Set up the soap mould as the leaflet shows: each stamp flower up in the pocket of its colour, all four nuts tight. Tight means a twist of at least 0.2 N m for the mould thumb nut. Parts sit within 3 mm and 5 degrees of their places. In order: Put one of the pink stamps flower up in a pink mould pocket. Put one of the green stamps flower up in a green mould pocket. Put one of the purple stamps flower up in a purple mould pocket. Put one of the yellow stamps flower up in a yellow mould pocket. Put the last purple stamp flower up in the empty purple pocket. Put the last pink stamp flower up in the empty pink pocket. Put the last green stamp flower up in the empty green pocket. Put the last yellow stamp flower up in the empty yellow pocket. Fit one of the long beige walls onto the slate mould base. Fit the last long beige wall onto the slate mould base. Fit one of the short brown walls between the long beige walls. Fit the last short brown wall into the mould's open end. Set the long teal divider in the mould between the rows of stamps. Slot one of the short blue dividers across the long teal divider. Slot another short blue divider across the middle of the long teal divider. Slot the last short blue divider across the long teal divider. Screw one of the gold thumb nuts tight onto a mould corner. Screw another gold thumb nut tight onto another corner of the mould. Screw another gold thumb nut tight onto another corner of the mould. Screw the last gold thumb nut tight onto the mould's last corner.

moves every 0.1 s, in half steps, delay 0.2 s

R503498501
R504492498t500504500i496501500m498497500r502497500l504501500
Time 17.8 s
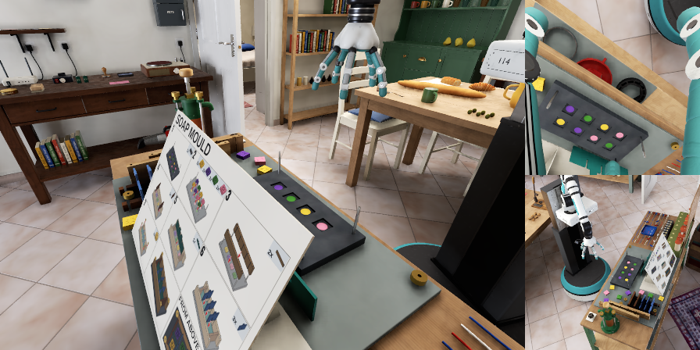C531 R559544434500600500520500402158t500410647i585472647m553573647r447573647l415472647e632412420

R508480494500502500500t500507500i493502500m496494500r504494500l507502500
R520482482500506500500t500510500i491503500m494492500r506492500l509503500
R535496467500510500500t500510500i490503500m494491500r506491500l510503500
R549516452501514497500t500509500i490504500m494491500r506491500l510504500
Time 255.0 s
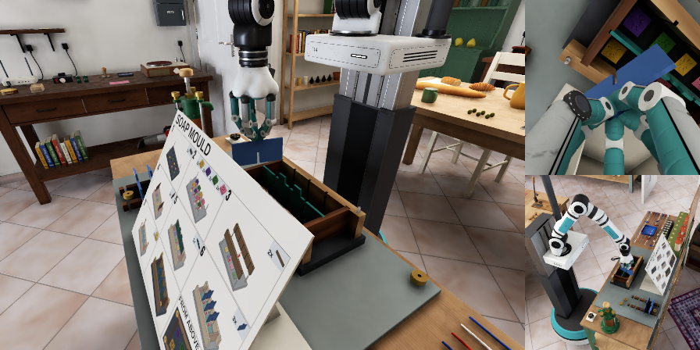C531 R500564395501600497532497405003t500496644i510495644m507510645r495510644l490496645e539420445

R528520498499484498500
R513510501
R503502501
R499498503498500501500
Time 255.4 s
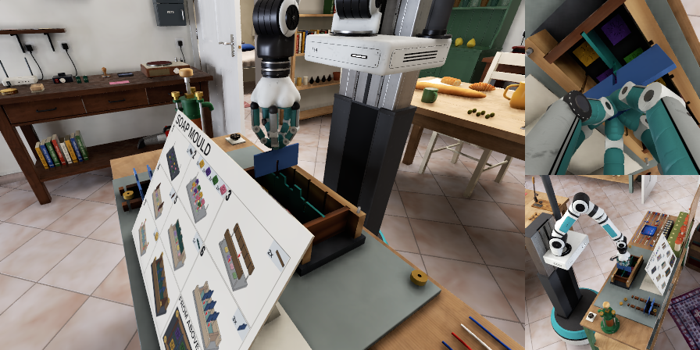C531 R509568394502600497549496413003t500496644i509495644m507510645r495510644l490496645e540421442

hold
hold
R497504503500502500500t501526477m480468466r516467468
R494508505499504503500
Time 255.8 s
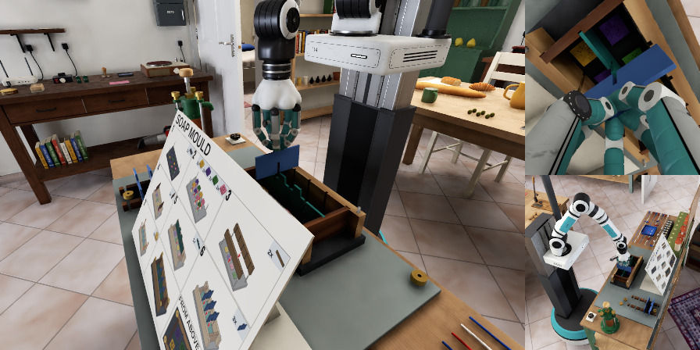C531 R508568394502600496549496413003t500496644i509495644m507510645r495510644l490496645e540421443

R494508505499504503500t501526476
R497506503
R501506502
R501506502
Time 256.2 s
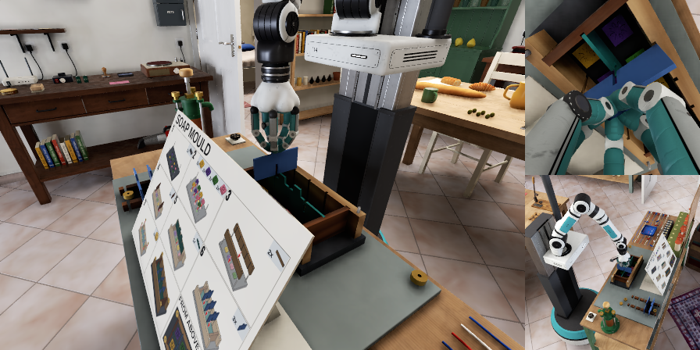C531 R507570394501600496547496412003t500496644i509495644m507510645r495510645l490496645e539422442

R501508502
R501508502t501526476
R501504502t501526476
Rt501526476r515467468
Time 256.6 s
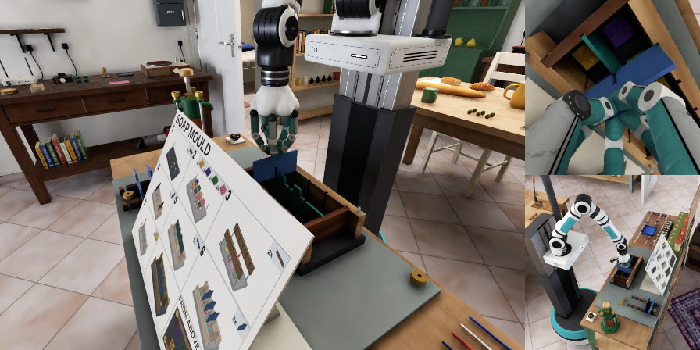C531 R507572394501600496547496412003t500496644i509495644m507510645r495510644l490496645e538423440

Rt501527476
Rt501527476
Rt501527476
R501502502t501527476
R501508502t501527476
R502510504498500501500t501527476
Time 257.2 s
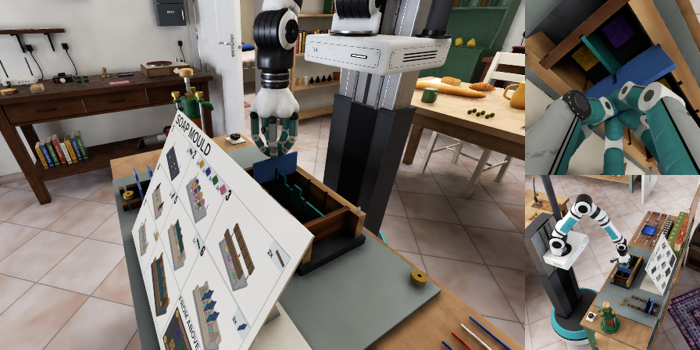C531 R507573394501600496547496412003t500496644i509495644m507510645r494510644l490496645e538423440

R502510504t501527476
R502510504t501527476
R501510502t501527476
R500508500t502527476r515467469
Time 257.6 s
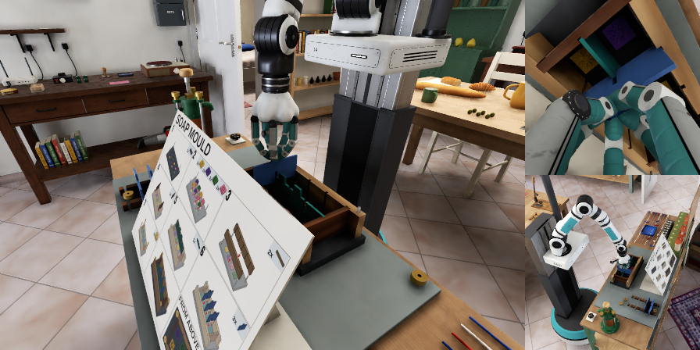C531 R507576394500600495547496412003t500496644i509495644m507510645r495510644l490496645e537425439

R500508500t502527476
R501508502t502527476m481468466
R503506501t502527476
R503504501t502527476r514467469
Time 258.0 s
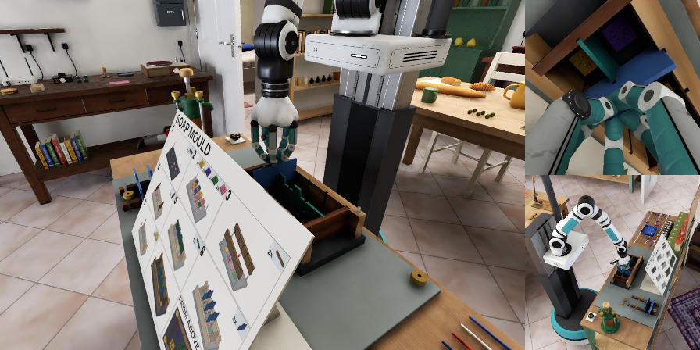C531 R507578394500600495547496412003t500496644i509495644m507510645r494510644l490495645e536426437

R502502504t502527476
R500502504t502527476m481468467
R500502504t502527476
R500504504t502527476
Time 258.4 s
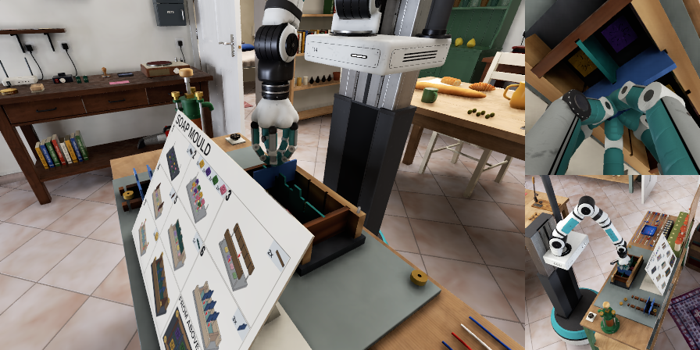C531 R507578394500600495547496412003t500496644i509495644m507510644r494510644l490496645e536427437

R502506504t502527476
R501498502t502527476
R502498504t502527476
Rt502527475
Rt502527475
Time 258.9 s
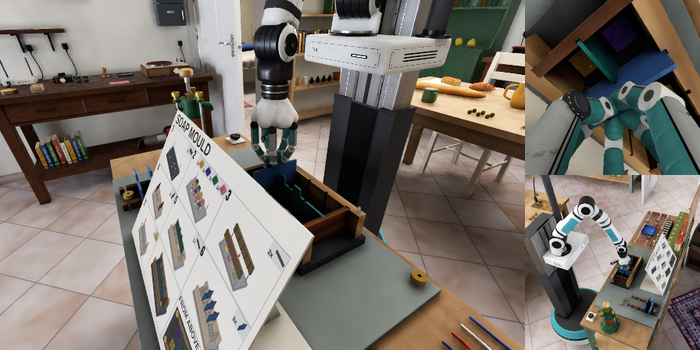C531 R507578394500600495547496412003t500496644i509495644m507510644r494510644l490496645e536427437

Rt502527475
Rt502527475
Rt502527475
R503496503498500501500t502527475
R503494503496500502500t502527475
Rt502527475r513466469
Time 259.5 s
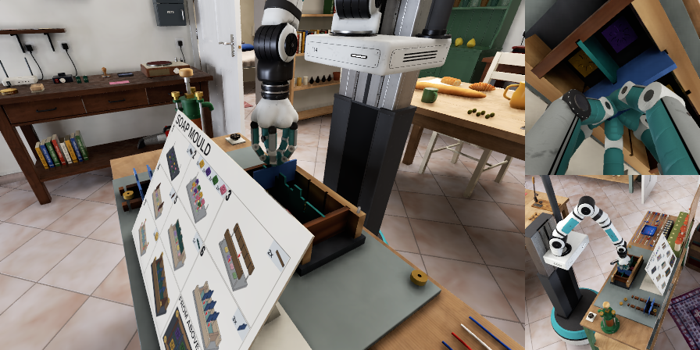C531 R507578394500600495547495412003t500496644i509495644m507510644r494510644l490495645e536426437

Rt502527475r513466470
Rt502527475
Rt502527476
Rt502527475
R500500500t502527475
R502502499t502527475
R501502502t502527475
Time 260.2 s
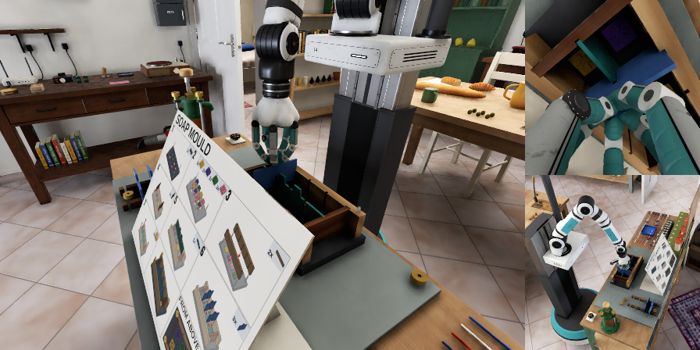C531 R507578394499600494547495412003t500496644i509495644m507510644r494510644l490495645e536426438

R500502504t502528475m481468468
R499500507t502528475
Rt502528475
R500500504t502528475r512466470
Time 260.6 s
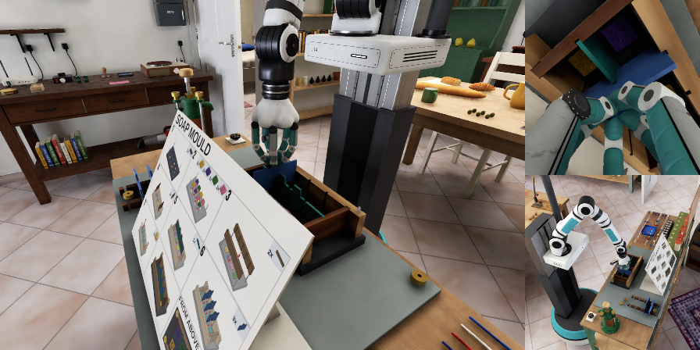C531 R507579394499600494547495412003t500496644i509495644m507510644r494510644l490495645e536426437

R503502501t502528475
R503506501t502528475
R501508502t502528475
R501510502t502528475
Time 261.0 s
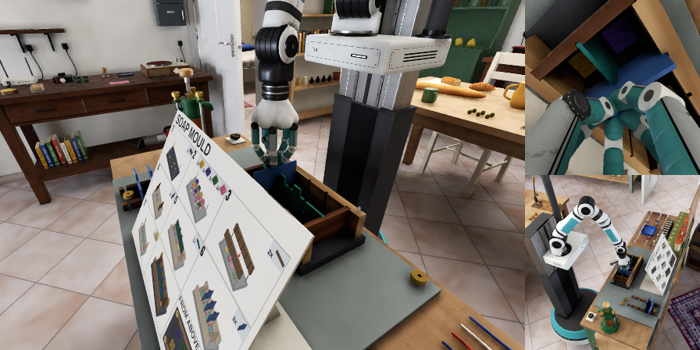C531 R507579394500600494547495412003t500496644i509495644m507510644r494510644l490495645e536427437

R501510502t502528475
R501508502t502528475m482468468
R501508502t502528475
R501510502t502528475
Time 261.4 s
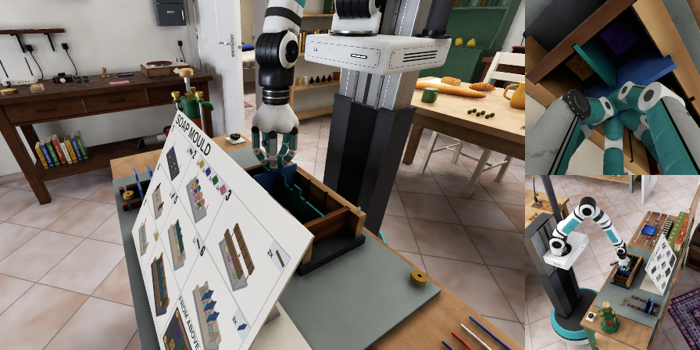C531 R507582394500600494547495412003t500496644i509495644m507510644r494510644l490495645e535429436

R501510502t502528475
R501510502t502528474
R502510504t502528474
R502508504t502528474
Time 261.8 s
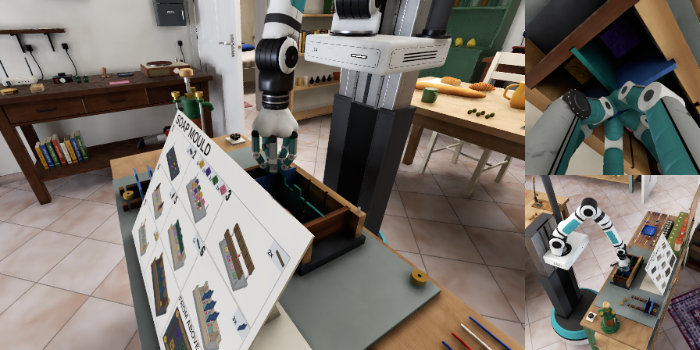C531 R507584394499600494547495412003t500496644i509495644m507510644r494510644l490495645e534430434

Rt502528474
Rt502528474
Rt502528475
Rt502528475r511466471
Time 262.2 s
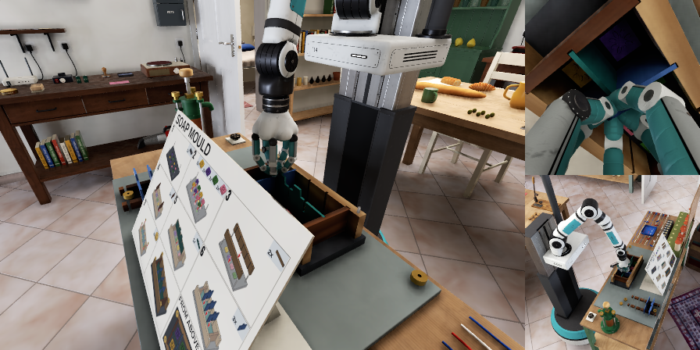C531 R507586394500600494547495412003t500496644i510495644m507510645r494510645l490495645e533431434

R501498502t503528475
Rt503528474
Rt503528474
Rt503528474
Rt502520485i476509481m487478482r510476482l526510479
Rt500505497i494502497m497494497r502494497l507503496
R499500503t500499500i501500500m501500500r499500500l499500500
Ri501500500r499500500l499500500
Rt500499498i501501499m500500499r499500499l499501499
Rt500500499i501501499m500500499r499500499l499501499
Rt500497499i503500499m502502499r498502499l497500499
Rt500489501i508500500m505507500r494506500l493499500
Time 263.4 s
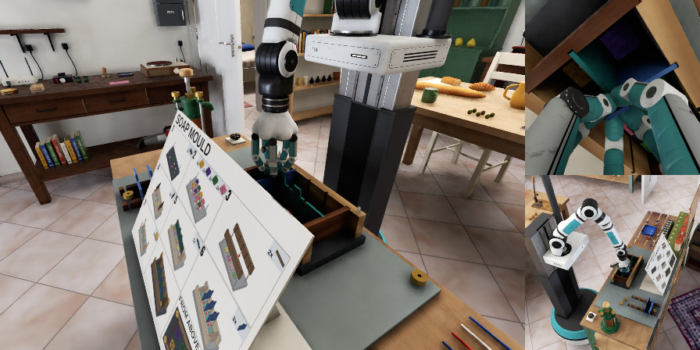C531 R507586394500600494547495412008t500493644i513493645m508512645r493512645l487494646e533431434

Rt500488502i509500502m507509501r492508501l494499501
Rt500489502m507510502r494506502
Rt500494502m506508502r498502502
Ri501500501m501502501
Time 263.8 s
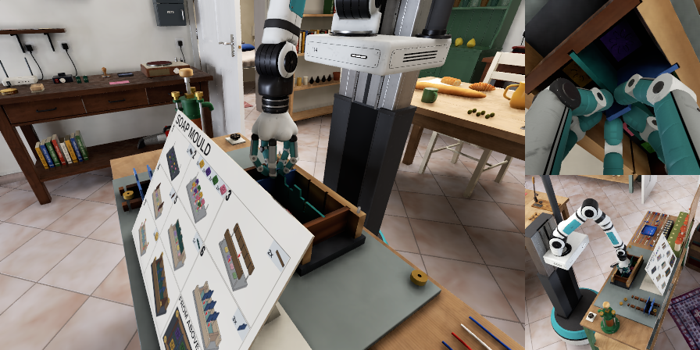C531 R507586394500600494547495412025t500483645i520493645m513518645r488518645l481494646e533431434

Ri499501501m498498501r501498501
Rm497496500
Ri498501500m497496500
Rm498497500
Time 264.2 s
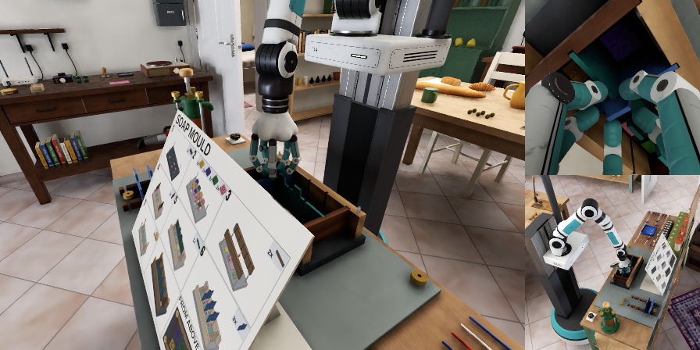C531 R507586394500600494547495412030t500479646i522493647m515521647r487518647l480494646e533431434

hold
hold
R501482502t500497501i502499500m501501500r499502500l497499501
R499464503500502500500t500494501i505498500m503504500r497505500l494498501
